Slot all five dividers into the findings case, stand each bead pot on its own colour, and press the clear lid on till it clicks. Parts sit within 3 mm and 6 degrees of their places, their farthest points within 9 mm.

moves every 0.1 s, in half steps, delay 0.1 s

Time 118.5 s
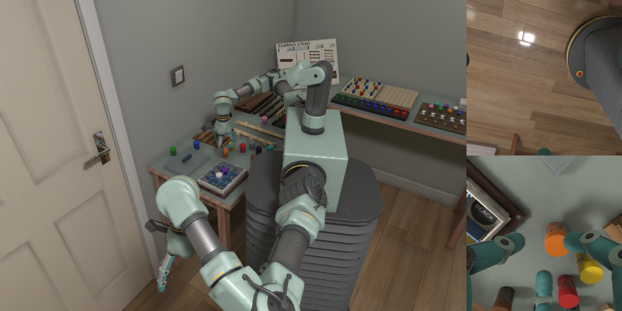C537 R487730569500600500529500596042t500471646i525515647m476514646e547662602 L473681370500600500481500598142t500582647i571459647m429459647e516646320

hold
hold
hold
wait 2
R501498498
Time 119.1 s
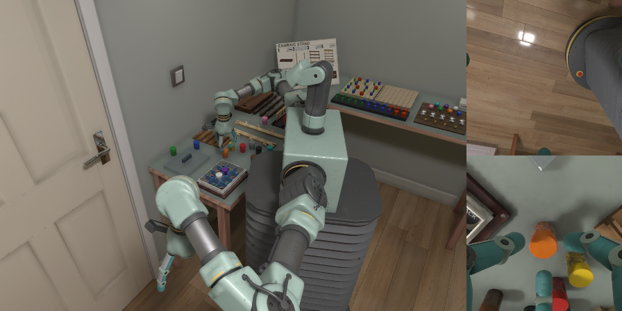C537 R487732572500600500529500596042t500471646i525515647m476514646e550663603 L473681370500600500481500598142t500582647i571459647m429459647e516646320

R502498497
hold
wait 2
R503514499
R502528501
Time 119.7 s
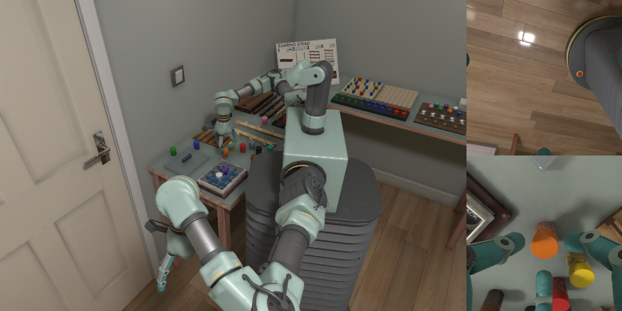C537 R487732571500600500529500596042t500471646i525515647m476514646e549663603 L473681370500600500481500598142t500582647i571459647m429459647e516646320

R502528501
hold
hold
hold
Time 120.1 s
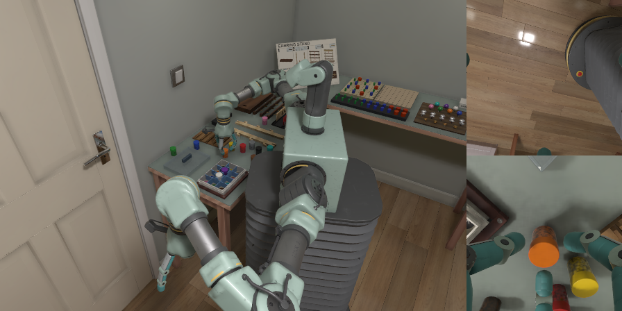C537 R487736572500600500529500596042t500471646i525515647m476514646e549664603 L473681370500600500481500598142t500582647i571459647m429459647e516646320

hold
Rt500504500i496497500m503499501
Rt500512500i490494500m509495501
Rt500503499i496497498m503498499
Rt500502500i497498500m502499500
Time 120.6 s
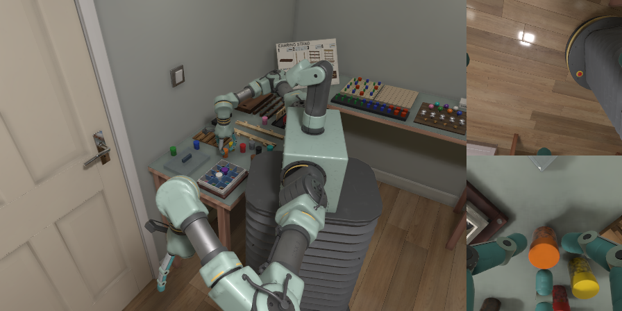C537 R487737572500600500529500596035t500475647i522513647m478513647e549664603 L473681370500600500481500598142t500582647i571459647m429459647e516646320

Rt500501500i499499499m502499499
Rt500505499i494497498m506496498
Rt500508497i490495496m510494496
Rt500509497i489494495m512493495
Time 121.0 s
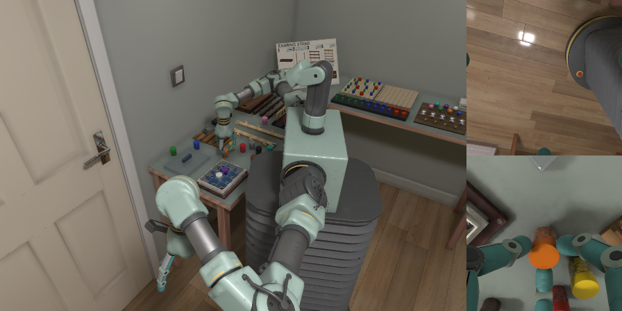C537 R487737572500600500529500596027t500479646i518510646m481511646e549664603 L473681370500600500481500598142t500582647i571459647m429459647e516646320

R501494498
R501474498500498500500
R501450496500496500500
R498422482500490500500
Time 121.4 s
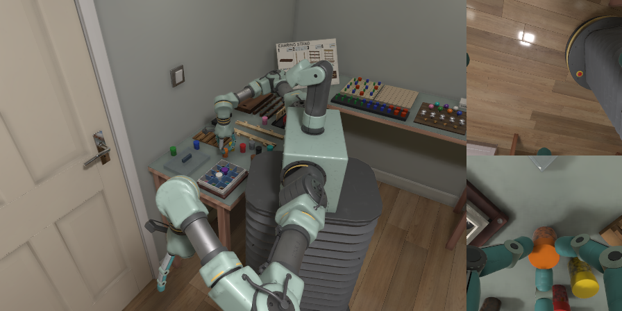C537 R487735571500600500528500596025t500480646i518510646m482510646e549663603 L473681370500600500481500598142t500582647i571459647m429459647e516646320

R492408458500486500500
R484426420500480500500
R476456384501478498500
R472482361501478498500e381494466
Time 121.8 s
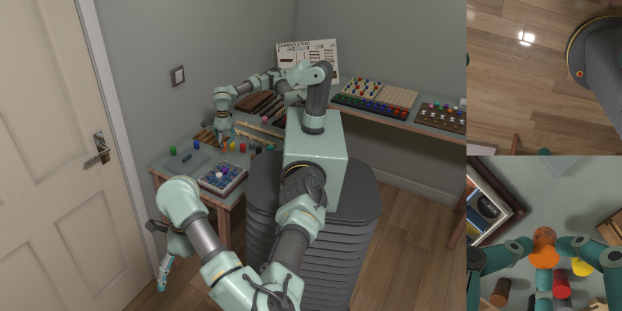C537 R485723564500600500521500598025t500480646i518510646m482510646e542660601 L473681370500600500481500598142t500582647i571459647m429459647e516646320

R470494360500478500500e377500457
R478504385500484500500
R486510416500488500500
R493512452
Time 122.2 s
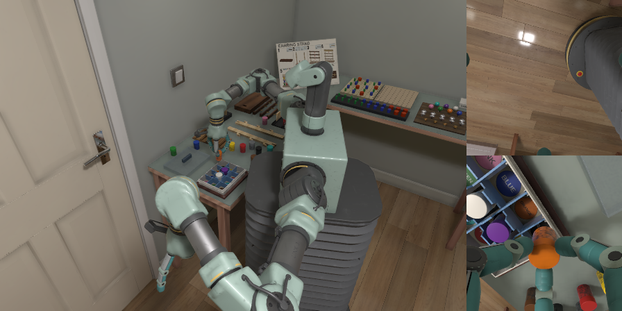C537 R480722543500600501510499600025t500480646i518510646m482510646e525661595 L473681370500600500481500598142t500582647i571459647m429459647e516646320

hold
hold
hold
hold
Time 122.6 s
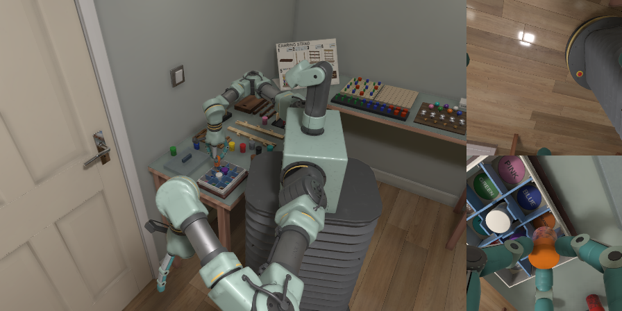C537 R479723538500600501508499600025t500480646i518510646m482510646e522662594 L473681370500600500481500598142t500582647i571459647m429459647e516646320

R502518501496500499500
R502538501
R503556502
R503558502498500499500
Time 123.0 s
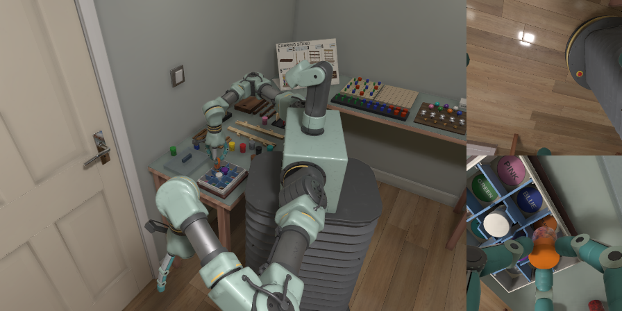C537 R479728538501600499508501600025t500480646i518510646m482510646e523664594 L473681370500600500481500598142t500582647i571459647m429459647e516646320

R502548501
R503534499
R503518499
hold
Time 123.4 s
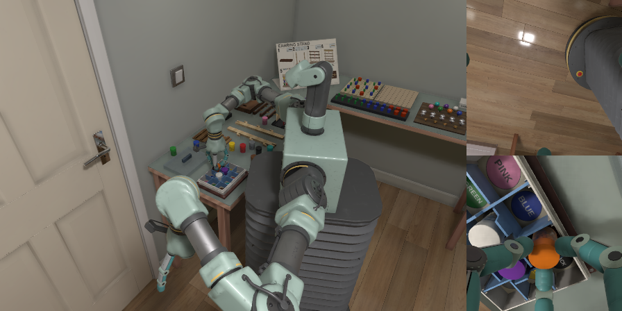C537 R479735538501600498508501600025t500480646i518510646m482510646e523667594 L473681370500600500481500598142t500582647i571459647m429459647e516646320

hold
hold
Rt500506497i493496497m508495496
R502496501t500502499i498499499m503498499
Rt500499500i501500500m499500500
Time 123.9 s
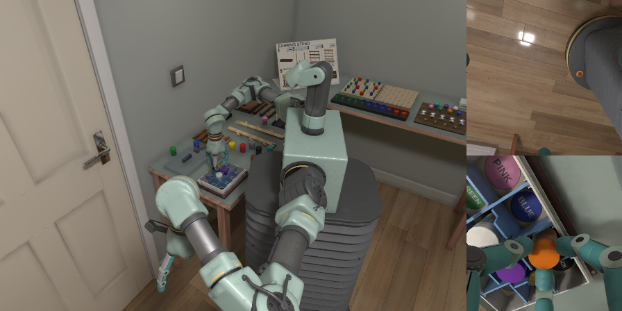C537 R479736538501600498508501600025t500480646i518510646m482510646e523668594 L473681370500600500481500598142t500582647i571459647m429459647e516646320

R502492501t500498500i502501500m498501500
R502476501t500497500i503502500m497502500
R505458511t500496500i503502500m497502500
R516454544500498500500t500494500i504503500m495503500
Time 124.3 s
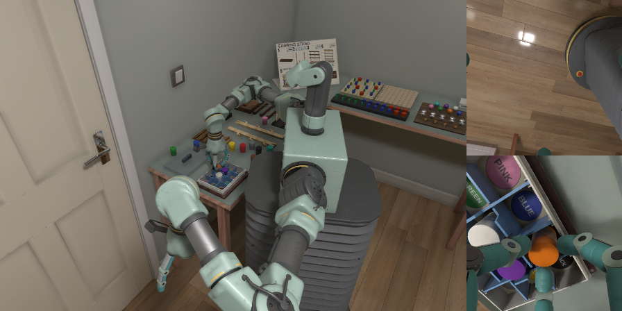C537 R479734539501600498508501600031t500477646i520511646m480512646e523668594 L473681370500600500481500598142t500582647i571459647m429459647e516646320

R531464583500496500500i504502500
R542480617
R548492635502496501500
R550496641502496501500i501501500
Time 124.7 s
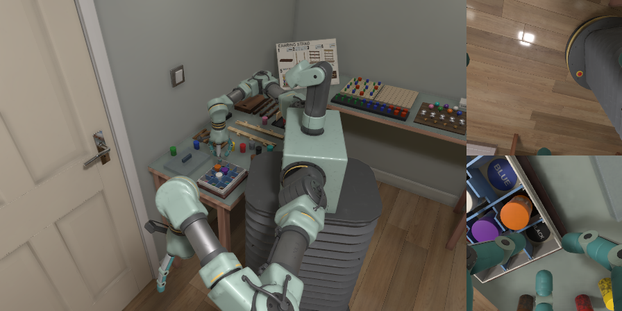C537 R485729554501600499506501600041t500471646i524514646m475514646e538663600 L473681370500600500481500598142t500582647i571459647m429459647e516646320

R550500641502496501500
R548502637502496501500
R546506626
R536514598
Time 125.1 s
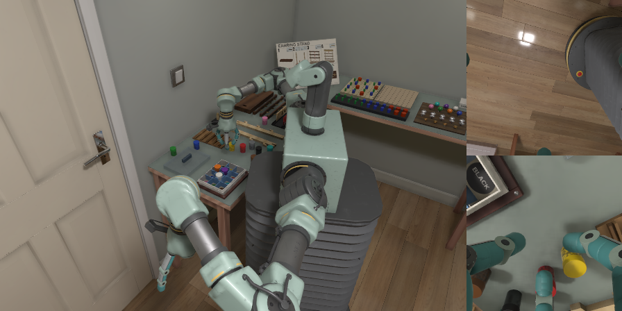C537 R492729577500600499503501600042t500471646i525514646m475514646e557661604 L473681370500600500481500598142t500582647i571459647m429459647e516646320

R525522564502498501500
R512518532
R506510513
hold
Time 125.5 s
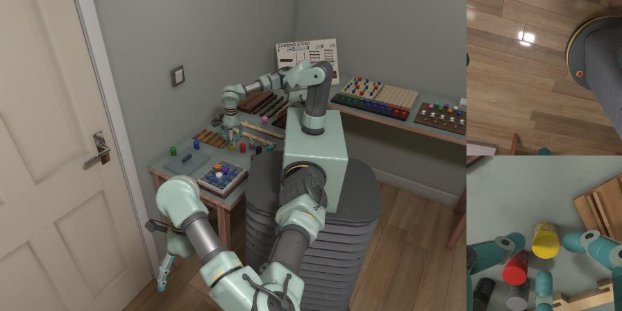C537 R495732585500600499503501600042t500471646i525514646m475514646e562661604 L473681371500600500481500598142t500582647i571459647m429459647e516646320

hold
hold
R503514499
R502526501
R500526500
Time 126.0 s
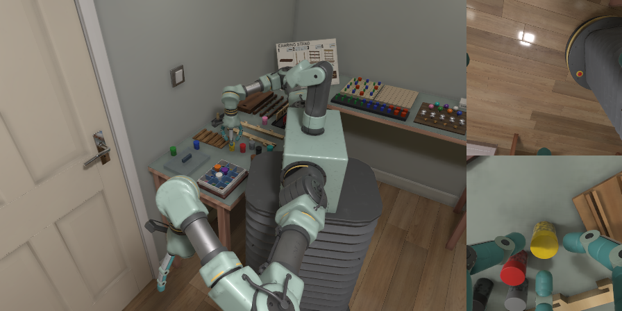C537 R495734585500600500503500600042t500471646i525514646m475514646e562661604 L473681370500600500481500598142t500582647i571459647m429459647e516646320

R501516498
hold
R503500499
hold
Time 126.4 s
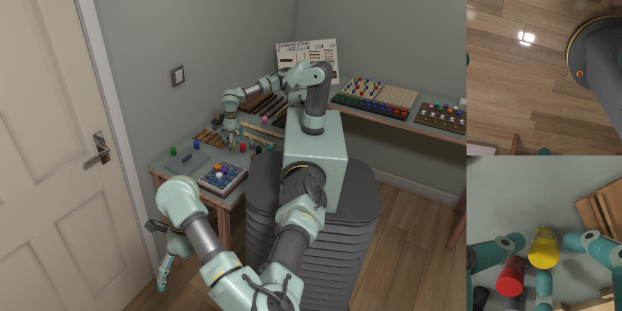C537 R495737585500600500503500600042t500471646i525514646m475514646e561662604 L473681370500600500481500598142t500582647i571459647m429459647e516646320

hold
Rt500508500i494497500m507496500
Rt500511500i491495500m510495500
Rt500505500i496498500m504498500
Rt500503499i495497499m505497498
